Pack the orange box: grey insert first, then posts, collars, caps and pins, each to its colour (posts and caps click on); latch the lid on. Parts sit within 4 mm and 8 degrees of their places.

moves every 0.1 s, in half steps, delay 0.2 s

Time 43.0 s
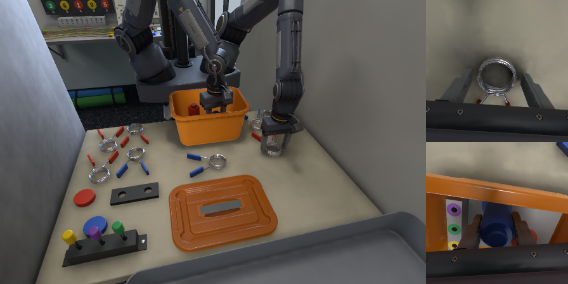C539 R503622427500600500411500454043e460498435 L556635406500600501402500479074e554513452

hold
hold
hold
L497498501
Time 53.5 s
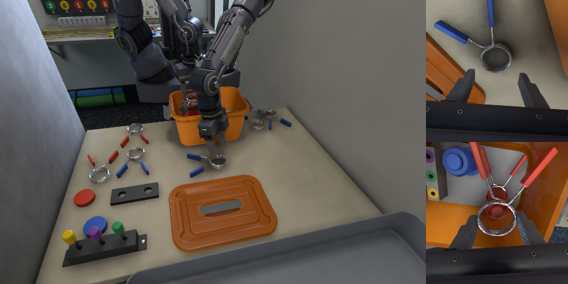C539 R481604440500600499410500457059e438481451 L505624389519598492540500592071e530516442

R499540502 L500530500
R499554502 L500530500498500499500
R501566503 L499528502
R499566502 L499524502
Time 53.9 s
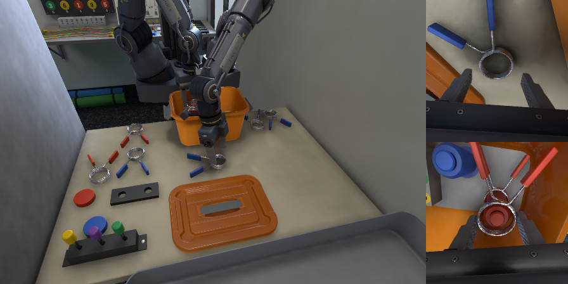C539 R481614440500600498410499457059e447485448 L505630389519598492539500592074e529519439

R499558502 L499520502e505518491
R499542502 L499512502
R501524503 L499506502
R499510502
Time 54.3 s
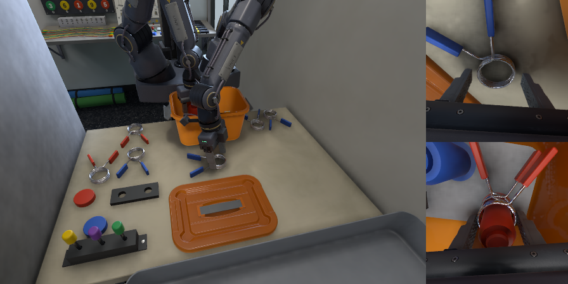C539 R481626440500600498410499456059e461492445 L505635389519598492539500592074e529522438

hold
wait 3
R499498502500500500510 L499498502500500500479
R499498502498500499506
hold
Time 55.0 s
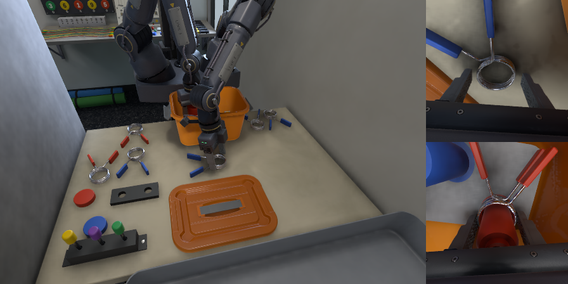C539 R481628440500600498410499457059e463493445 L505635389519598492539500592074e529523438

hold
hold
hold
R499498502
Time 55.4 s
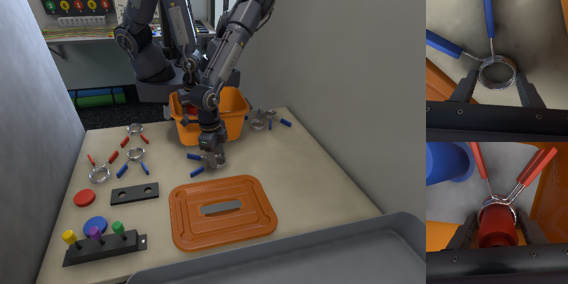C539 R481627440501600497410499457065e463493446 L505635389519598492539500592058e529523438

R499488502 L500500500500500500494
R499472502 L500496500
R502446501 L501482503
R499422502 L499460502
R495398497502502501500 L499424502
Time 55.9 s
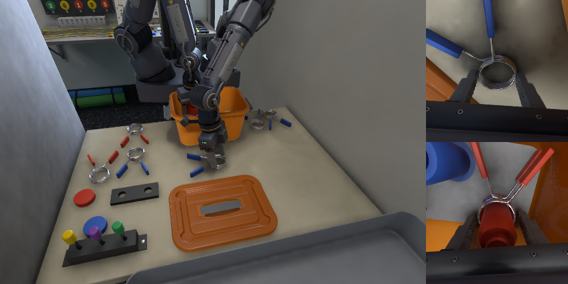C539 R481623440501600497410499457065e456489447 L505634389519598492539500592058e529522438

R487388491504508502500 L498390504
R462406469505524503500 L498372508500506500500
R435434447507540504500 L498372513500514500500
R415464428512552504500 L501380521500528500500
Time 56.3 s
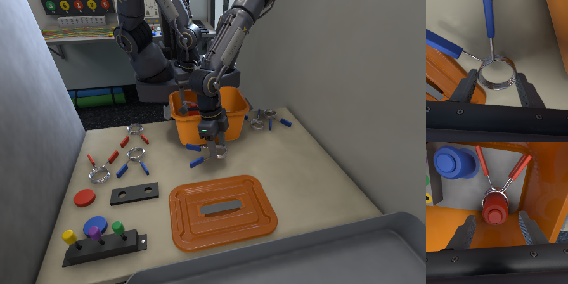C539 R480605439500600498409500459065e438481451 L505620389519598492539500592058e531514443

R410488425513556502500 L499400533500542500500
R407498422513558502500 L498438548500560500500
R410504425511556501500 L496480561502572501500
R415526428510554498500 L496498565500580500500
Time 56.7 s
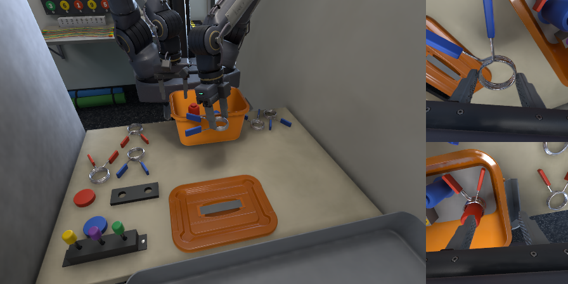C539 R461596423500600507400500498065e418480451 L505593395516598486561501579058e539498458

R421552431510552498500 L495500567500584500500
R431576441508544497500 L495498567500582500500
R441588448506538496500 L494498569502582501500
R450586457504532497500 L494498569502582501500
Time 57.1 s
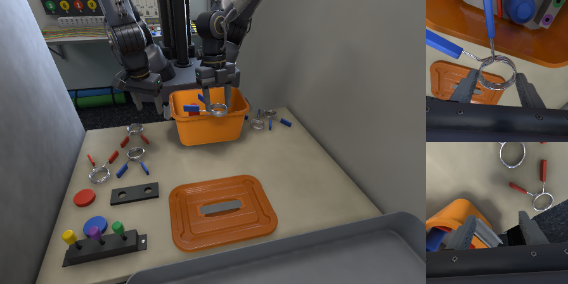C539 R444603408505599515407500536065e417485439 L504593408507598480595500531058e548494469

R456574462504528497500 L494504569500580500500
R471552474503520499500 L495522558500568500500
R483530485501512498500 L497540541500548500500
R492514494 L499544524502526501500
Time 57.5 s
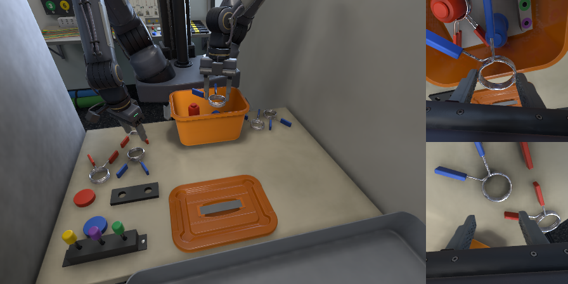C539 R433621399511598517417500556065e416495424 L503594422495598479596500473058e556493477

L499536511502510501500
L500520504
hold
hold
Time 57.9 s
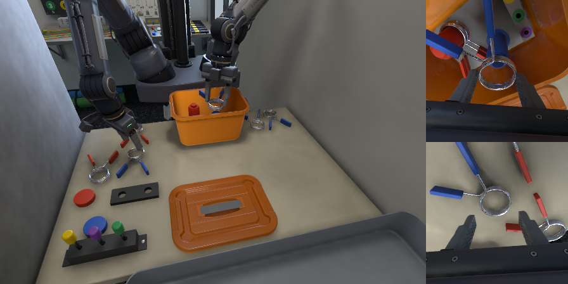C539 R432624397513598517419500559065e416497423 L502602426491598482590500457058e558496473

R501508503499500502509 L500510500
R503518504 L500524500
R503526504 L500538500e500520473
R501530503 L499546502e498524468
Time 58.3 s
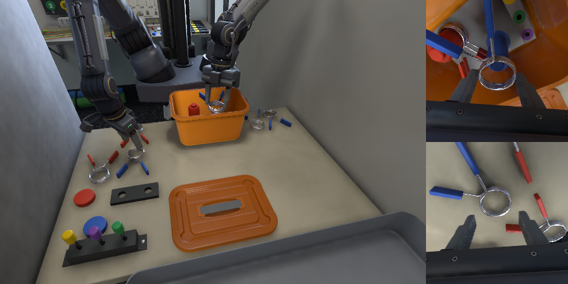C539 R432626398512598517419500559065e417498422 L502605426491598482590500457058e557497471

R499530502 L501562503498500499500e491530455
R500530500 L499576502
R500526500 L499578502
R501520503 L501568503
